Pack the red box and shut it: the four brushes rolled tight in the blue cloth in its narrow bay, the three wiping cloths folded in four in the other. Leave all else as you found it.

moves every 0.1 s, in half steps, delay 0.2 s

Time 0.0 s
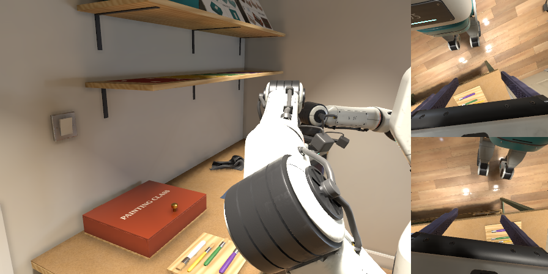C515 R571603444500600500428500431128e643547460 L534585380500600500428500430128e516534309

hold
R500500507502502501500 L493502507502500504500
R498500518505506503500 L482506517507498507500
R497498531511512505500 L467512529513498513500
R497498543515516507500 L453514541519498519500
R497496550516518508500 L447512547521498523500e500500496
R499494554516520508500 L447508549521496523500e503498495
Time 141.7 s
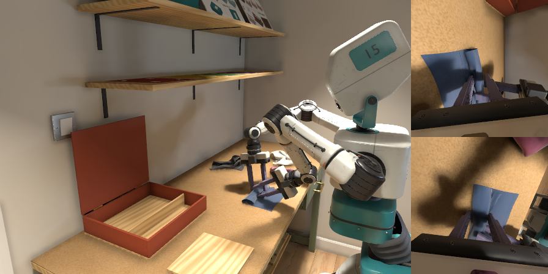C515 R561647567512597479585479451051e622560601 L556644556436553556454416527034e561549493

hold
hold
hold
hold
hold
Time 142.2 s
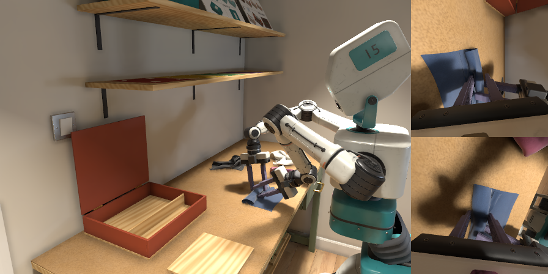C515 R561647567512597479585479451051e622560601 L556644556436553556454416527034e561549493

hold
hold
hold
hold
hold
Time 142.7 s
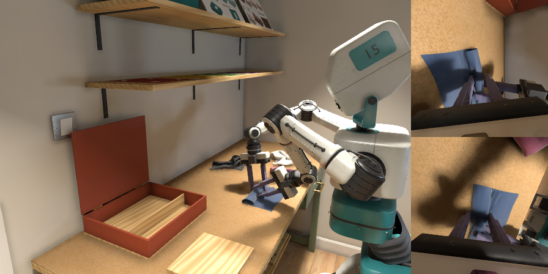C515 R561647567512597479585479451051e622560601 L556644556436553556454416527034e561549493

hold
hold
hold
hold
hold
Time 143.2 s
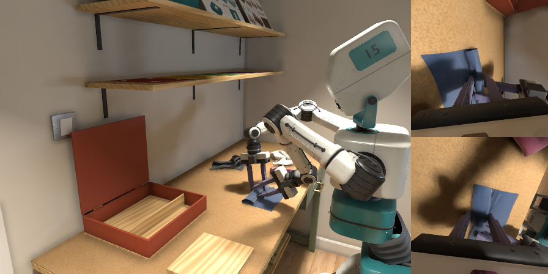C515 R561647567512597479585479451051e622560601 L556644556436553556454416527034e561549493

hold
hold
hold
hold
hold
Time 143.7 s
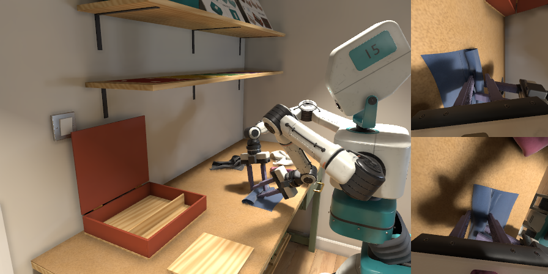C515 R561647567512597479585479451051e622560601 L556644556436553556454416527034e561549493

hold
hold
hold
R500500500500500500494 L504502498
R500502500 L509498494e490504494
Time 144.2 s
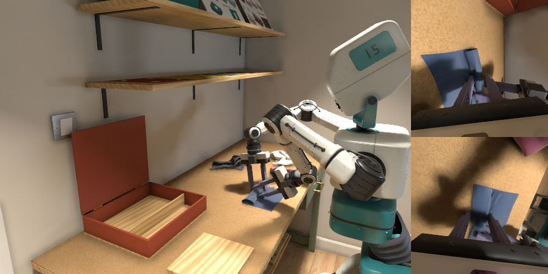C515 R561647567512597479585479451051e622560601 L556644556436553556454416527034e561549493

R500502500500500500490 L510492492e485506490
R500502500500500500490 L508490491e485506490
R500502500500500500491 L508490491e486506491
L510490492e486508491
R500500500500500500490 L509490494e485510493
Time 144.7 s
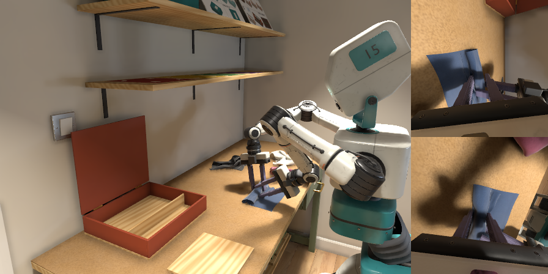C515 R561648567512597479585479451041e622560601 L558642554436554555453416528034e558550492

R500500500 L510490492e487508494
R500502500500500500496 L507492493e492506495
hold
hold
hold
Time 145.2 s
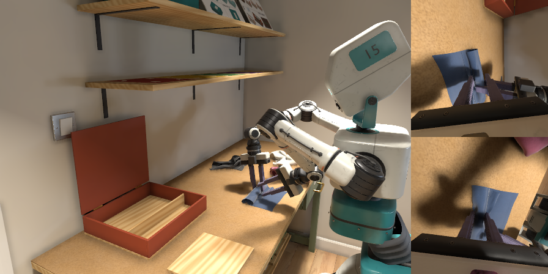C515 R561648567512597479585479451029e622560601 L561640552436554556453416528034e555552490

hold
hold
R501502498502500504500 L499498494496500495500
R503502499505500510500 L498494489493500489503
R503502499509500515500 L496490481492498483500
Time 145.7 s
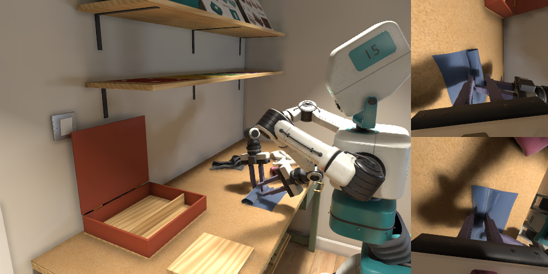C515 R561648567511597480585480451029e622560601 L561640552437554555453416528034e555552490

R504502498510500518500 L496488476490500479504
R504500498510500521500 L496488473486500477500
R504500498512500522500e527472505 L496486473486500477506
R504500498512500522500 L498486477486500477500
R504498498512500519500 L496488481486500477505
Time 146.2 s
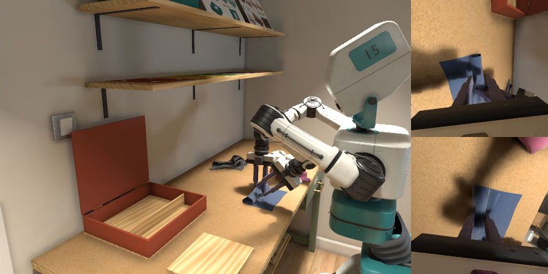C515 R562648567495599489587499450027e628556604 L559637546447570549439429535041e548547477

R504498498512500519500e521490508 L494494487486500477500
R504500498510500521500e521500511 L493498496486500477505
R504498498510500521500 L494500501488498478500
R503498499507500511500 L497500501492498486500
R500500500502500504500
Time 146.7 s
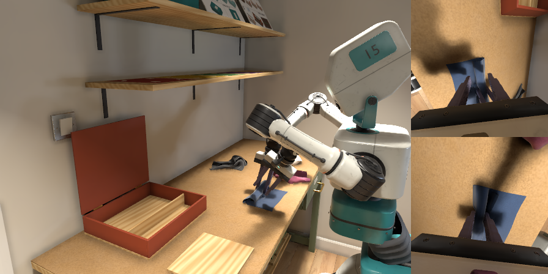C515 R563648566475597500585522451027e635551605 L558635543464585538426449543050e542544464

hold
hold
R500500500502500504500 L498500499498500496500
R503498499506500509497e507506507 L497500501495500490504
R503498499509500515500 L496498500492500483500
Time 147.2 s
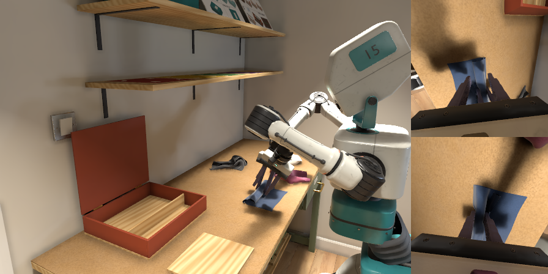C515 R563648566471596502584526452027e636550606 L558635543468588536423454544050e541545462

R504498498512500519496 L494498501488500478507
R504496498513500520500 L493498500486500477500
R504496498512500522500 L496498500488502478504
R506496499510500521500 L498498503489502476500
R506498499510500521500 L497500505488500478500
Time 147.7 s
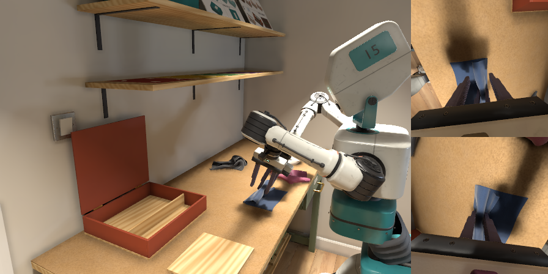C515 R564647565456589512578544455023e637551607 L556634543484595527417473548060e538548459

R504498498513500520500 L499504513488500478500
R505496496513500520500 L501508517486500477500
R505498496512500519500 L502508520486500477500
R504498498510500521500e487546509 L502506520488500478503
R504498498512500522500 L503506521488498478500
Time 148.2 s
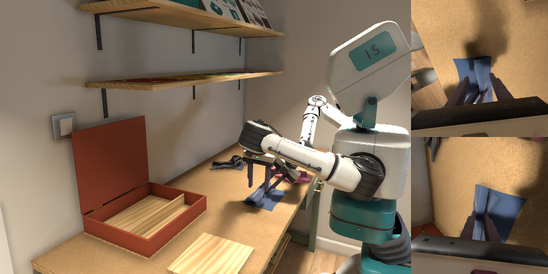C515 R565646565440577521567563461023e636555608 L556635546506599515414498550060e536556462

R504498498512500519500 L503506518488498481500
R501498498509500513500 L502504515491500485500
L501502510493500489500
L501502506497500493500
R500500500500500500500
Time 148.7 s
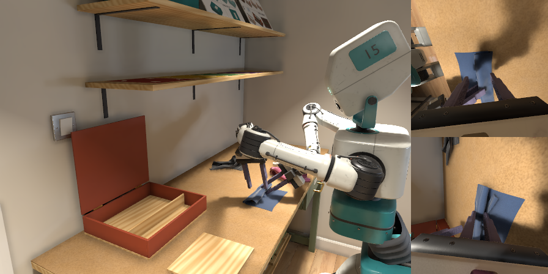C515 R566645564429564527556576468023e632564608 L557636551524597504415519549063e538564472

hold
hold
hold
hold
hold
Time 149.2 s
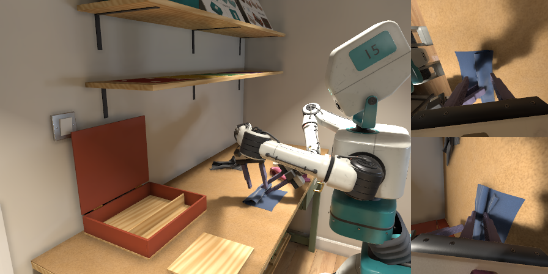C515 R566645564429564528556576468023e631564608 L557637551526597503415521549063e538565474

hold
hold
hold
hold
hold
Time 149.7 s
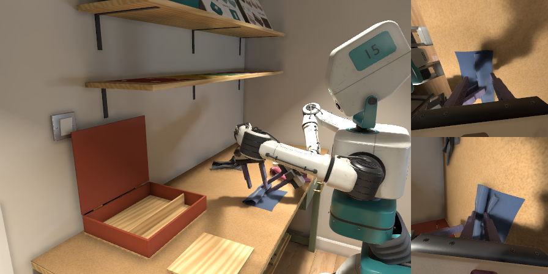C515 R566645564429564528556576468023e631564608 L557637551525597503415520549063e538565474

hold
R504500498498500496503 L503498495499500502497e501492498
R508500495495500490508 L505498489500500504492e500484493
R511498493491500485500 L507498481500502507500
R517498492488500478503 L511498476499502509486
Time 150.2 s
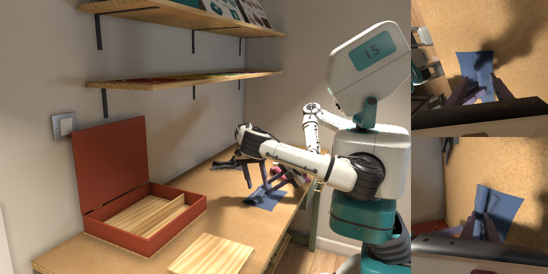C515 R567645564430566527558574467023e632564608 L557636550524597503415520549063e538565474

R520496494486500477500 L512498474497500508500
R524494496486500477500 L512498474497500508494
R525492497489500476500 L509498475499502509500
R527490498489502476500 L512496474499502509495
R525492502489502476500 L511500476499500509500
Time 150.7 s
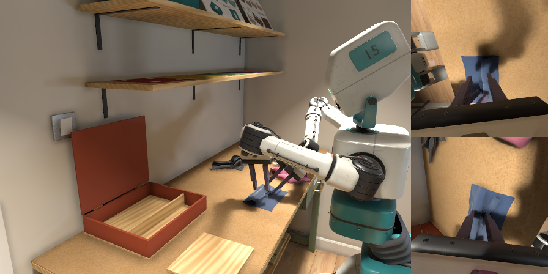C515 R572644562445581518571558459032e639557610 L560636544517599502414513549043e537560469

R526496504492502476500 L512506481499500509500
R525500506492502476500 L514514485496500510500
R525500509492502476500 L514520490496500510495e510486511
R525500509492502476500 L514522492499502509500
R525498506492502476500e507490497 L514522492499502509500
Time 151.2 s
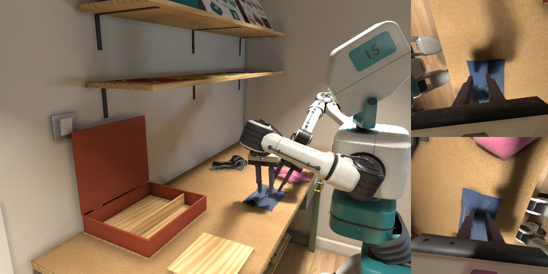C515 R579643563465593511581536453032e645551610 L563638538508600501413506550033e537556467

R525498506492502476500 L513522491497500508500
R523502508492502476500 L511524493498500506500
R516518505492500476500 L508526495500500504500
R509532501493500477500 L504528498
R504532500496500481500 L503524499
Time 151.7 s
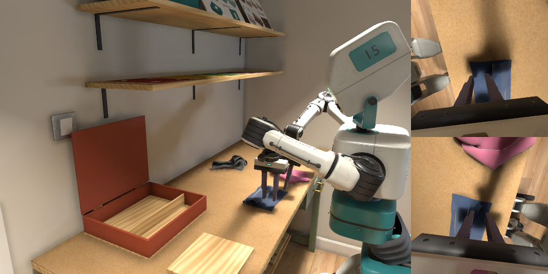C515 R585643565487599503586513450032e647550610 L567644536500600500414500550033e539555470

R502522501497500486500 L503516499
R503510499498500492500 L500508500
R500502500
L500500500
hold
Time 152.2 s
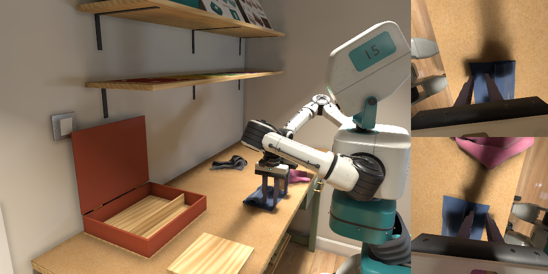C515 R586649565500600500587499450032e641554609 L567649536500600500413500550033e539557471

L500500500500500500497
R499500497 L501500498
R499500494500500500497 L501500498500500500493
R496500491 L503500499
R495500490 L503500499
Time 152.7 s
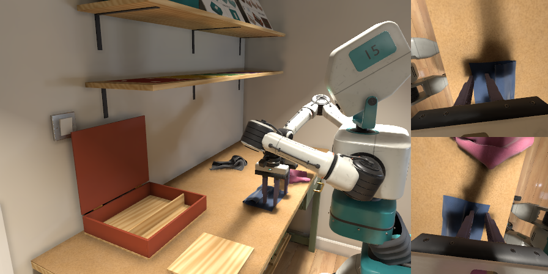C515 R586649565500600500587500450032e640554609 L567649536500600500413500550032e539557471

R493502489 L503500499
R494502487502502501496 L501502498
R496502488 L501504498
R495502490 L500504500
R496504495 L500504500
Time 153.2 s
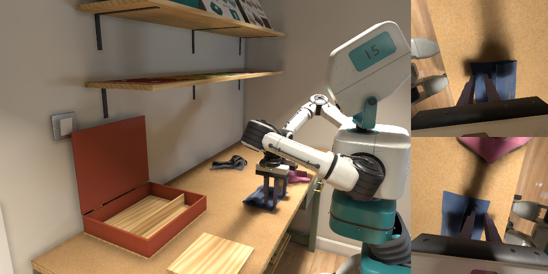C515 R585649561500600501586500449025e637553608 L568649536500600500414500550026e539557471

R498504499e498496499
R500504500e500496500
Re502498501
hold
hold
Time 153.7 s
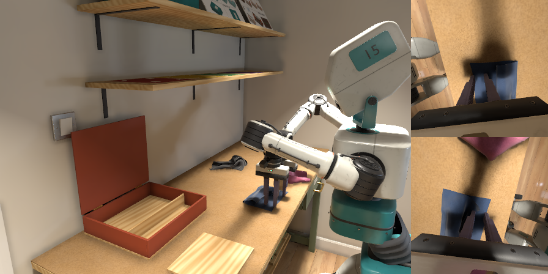C515 R584650560500600501586500449025e635553607 L568650536500600500413500550026e539558471

L500502500
R500502500 L500504500
L500506500
R500504500 L500506500
L500508500500500500497
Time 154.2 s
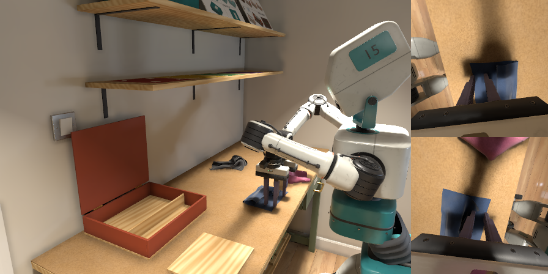C515 R584650560500600501586500449025e635553607 L568650536500600500413500550026e539558471

L500508500500500500496
L500506500500500500508
hold
hold
hold
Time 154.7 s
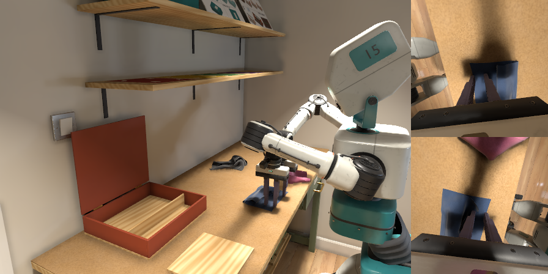C515 R584650560500600501586501449025e635553607 L568650536500600500413500550022e539558471

hold
hold
hold
R500504500498500499494 L499506502500500500495
R497504501 L497506501
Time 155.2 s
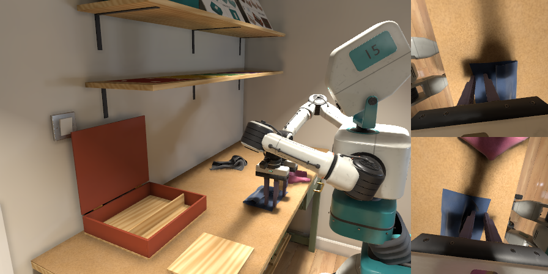C515 R584650560500600501586501449025e635553607 L568650536500600500413500550024e539558471

R496504502498500499490 L496506502500500500490
R495504504 L493506503
R496504502500500500495 L493506503500500500495
R495504504 L493506503
R496504502500498500497 L493506503500500500497
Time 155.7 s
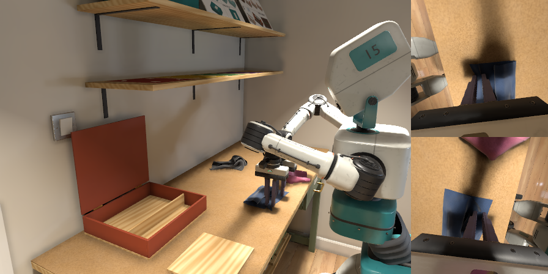C515 R583650561500600500586500449010e635553607 L567650536500600500413500550009e539558471

R495506504 L493506503
R496504502498500499495 L492506502
R495504504 L492506502
R496506502 L493506503
hold
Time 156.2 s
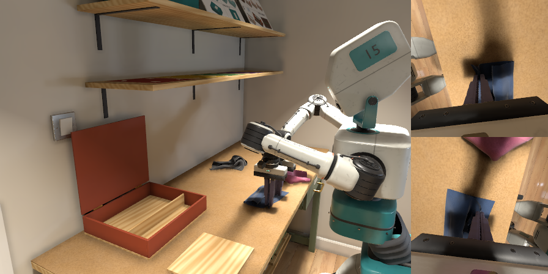C515 R582650561500600500586500450001e635554607 L566650537500600500413500550006e539559471

hold
hold
hold
hold
R497504501
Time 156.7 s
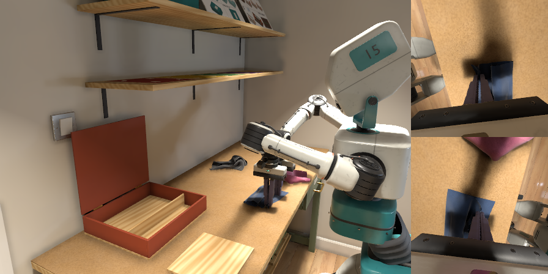C515 R582650562500600500586500450001e635554607 L566650537500600500413500550006e539559471

hold
hold
hold
R496496502
R495490504
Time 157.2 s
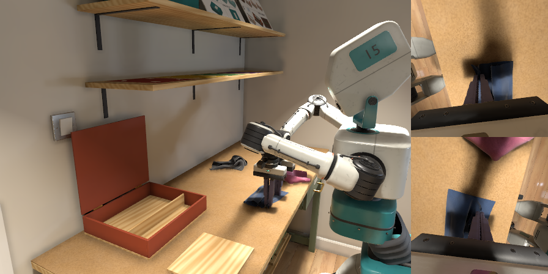C515 R582650562500600500586500450001e635554607 L566650537500600500413500550006e539559471

R491482506
R487474509
R484472511499500502500
R480476513496500502500
R479480515496500502500
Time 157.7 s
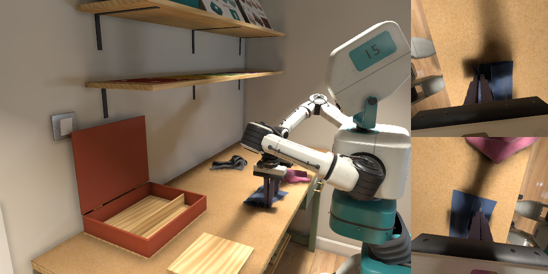C515 R580645563500600500586500450001e636553607 L566650537500600500413500550006e539559471

R476482516496500502500
R473486516
R473490516
R478494512
R485498509e493496496
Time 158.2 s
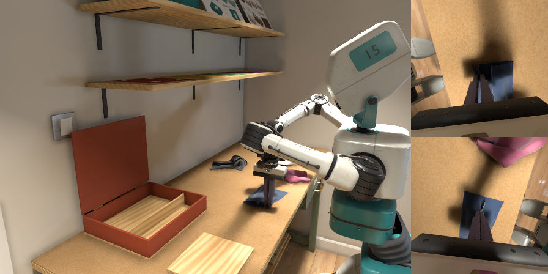C515 R573640567498600497586500450001e637553607 L566650537500600500413500550006e539559471

R491500506e496494495
hold
hold
hold
hold
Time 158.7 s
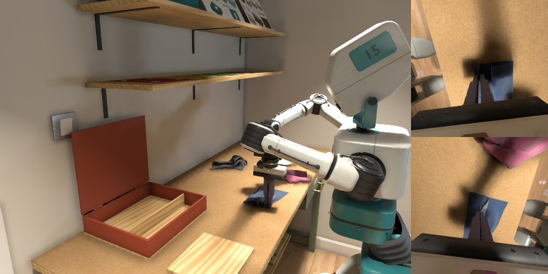C515 R571639569498600497586500450001e635553606 L566650537500600500413500550006e539559471

hold
hold
hold
hold
hold
